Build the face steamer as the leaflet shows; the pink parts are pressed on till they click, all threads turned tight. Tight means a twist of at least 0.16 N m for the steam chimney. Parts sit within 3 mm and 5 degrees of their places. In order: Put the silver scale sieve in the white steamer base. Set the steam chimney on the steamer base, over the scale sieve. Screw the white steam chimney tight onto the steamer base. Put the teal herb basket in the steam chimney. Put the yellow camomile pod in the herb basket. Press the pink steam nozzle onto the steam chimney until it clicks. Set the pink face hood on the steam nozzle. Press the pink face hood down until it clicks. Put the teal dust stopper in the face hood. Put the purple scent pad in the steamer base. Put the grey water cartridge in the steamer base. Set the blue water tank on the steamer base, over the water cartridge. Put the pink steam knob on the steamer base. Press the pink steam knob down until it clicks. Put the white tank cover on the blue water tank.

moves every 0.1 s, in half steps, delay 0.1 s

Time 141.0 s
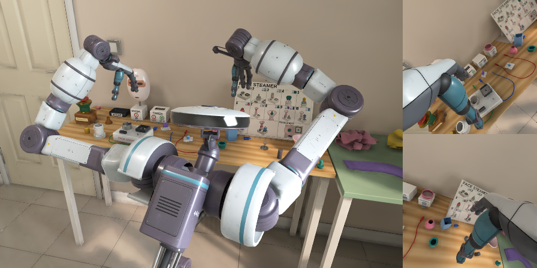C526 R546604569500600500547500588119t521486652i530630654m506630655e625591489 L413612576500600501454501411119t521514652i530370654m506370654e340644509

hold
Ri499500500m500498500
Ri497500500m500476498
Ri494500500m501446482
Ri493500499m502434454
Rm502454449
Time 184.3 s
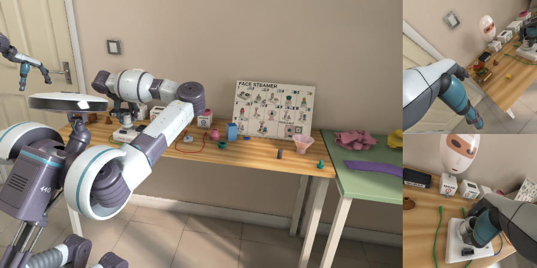C526 R406657599500600500570500572037t522528653i534585655m509586654e492605534 L296612600501600501453501412119t521514652i530370654m506370654e223644533

Rt499500500i500501500
Rt499500500i500501500m500501500
R502502500498496500500i499501500m500501500
R500502500498472500500t499499500i500502500m500503500
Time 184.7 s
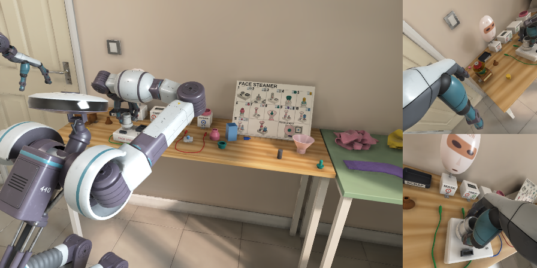C526 R406657599501600500569500573041t523525654i535587655m509587654e493604533 L296612600501600501453501412119t521514652i530370654m506370654e223644533

R500502500500442500500t499497500i500504500m500504500e549518471
R502500500500414502500t499497499
R502500498500398502500m500501500e588552448
R502500500498392502500t499500500i499502500m500501500
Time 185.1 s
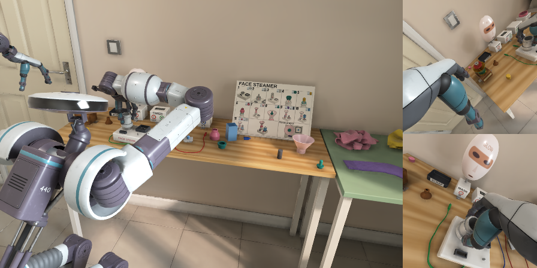C526 R406657599501600499533500595048t522523653i535591655m509591654e501608529 L296612600501600501453501412119t521514652i530370654m506370654e223644533

R500500500500394502500e571568456
R500500500501400504500
R500500500501406504500t500501500m500501501
R500498502501408504500e523568493
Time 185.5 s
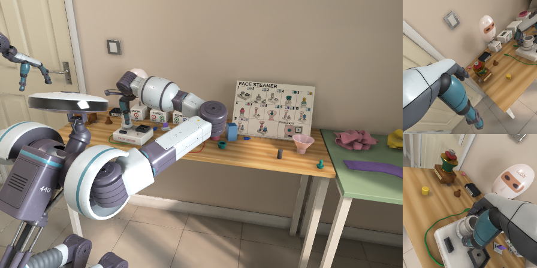C526 R406657599502600499463501593049t521523653i534592655m509592654e514620521 L296612600501600501453501412119t521514652i530370654m506370654e223644533

R498500500501410504500
R498498502499410504500
R500500502498408502500
R500500502498404502500e462554545
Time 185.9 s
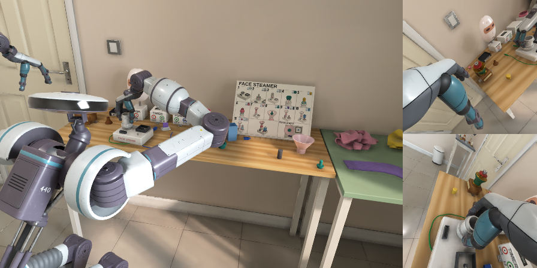C526 R406657599501600499416501554049t521523653i534592655m509593655e516633522 L296612600500600501453501412119t521514652i530370654m506370654e223644533

R500500500500398502500
R498498500500392502500
R498500500498398500500e424520565
R496500503498410500500e427498556
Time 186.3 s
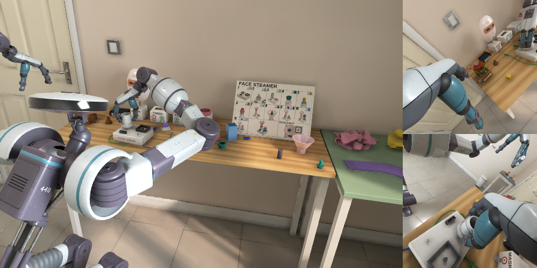C526 R406657599500600500401500487049t521523653i534592655m509593655e507643532 L296612600500600501453501412119t521514652i530370654m506370654e223644533

R498498502500436500500e448482537
R498498500500468500500
hold
hold
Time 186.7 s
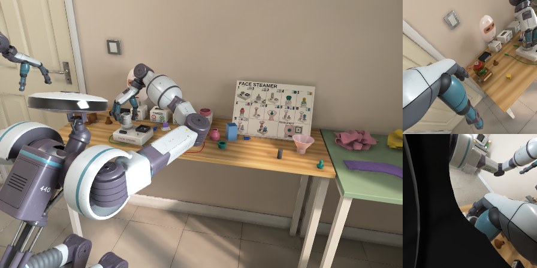C526 R406657599500600500412500452049t521523653i534592655m509593655e497642540 L296612600500600501453501412119t521514652i530370654m506370654e223644533

hold
R498500500t500502500i500497500m500498500
R496500499t500505500i500494500m500494500
Rt500505500
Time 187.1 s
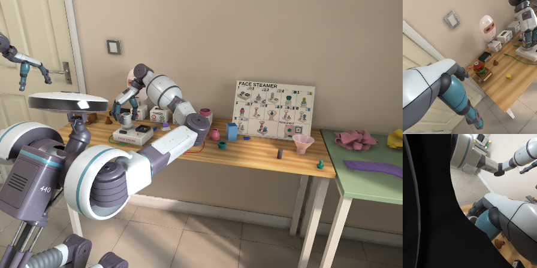C526 R406657599500600500412500452046t521524653i534591655m509591655e496642540 L296612600500600501453501412119t521514652i530370654m506370654e223644533

R498500500t499500500i500494500m500494500
Rt500499500i500494500m500494500
R500500500500506500500t500501500i500499500m500499500
R500500500500530500500t501512498i499496499m500496498e526494482
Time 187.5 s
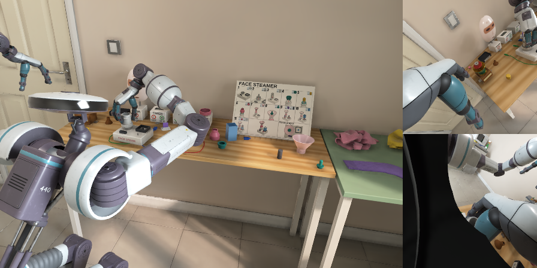C526 R405657599500600500412500452041t521524653i534584655m509586655e496642540 L296612600501600501453501412119t521514652i530370654m506370654e223644533

R502500502500556500500t502522495i498492497m499492496
R502500500500584500500t502528493i498488496m499488495e568484447
R500500500500600500500t502524494i498489497m500489496
R500498500502604502500t502525494i498488497m500488496e572458432
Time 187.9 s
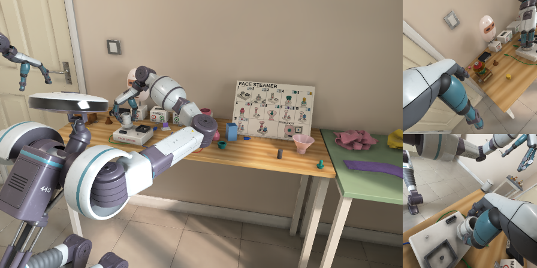C526 R405658599502600499400501494037t521528653i534585654m508586654e504641534 L296612600501600501453501412119t521514652i530370654m506370654e223644533

R500500500502600502500
R500498500502596502500
R500498500502592502500e526428456
R500500500502590502500
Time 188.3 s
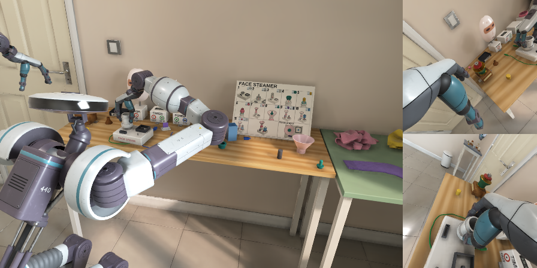C526 R405658599501600498419501559037t521527653i534585654m509585654e515631522 L296612600501600501453501412119t521514652i530370654m506370654e223644533

R500500500502588500500e496440486
R500500500502588500500
R500500500502592498500
R500500500502598498500
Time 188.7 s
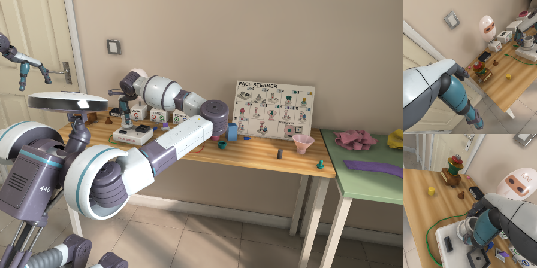C526 R405658599499600499468501595037t521528653i534585654m509586654e516618519 L296612600500600501453501412119t521514652i530370654m506370654e223643533

R500500500500602498500e432430537
R500502498500608498500
R500502498499602496500e410442550
R500500498499590496500
